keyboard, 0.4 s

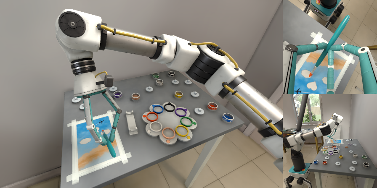R -100 357 229, 23 86 -45, -88 -1 -48, 6, tips 0 -13 198, 4 6 197, -5 6 197. Base. Camera 441, 1 62 79, 100 -1 0

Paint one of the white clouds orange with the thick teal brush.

> f5 x6
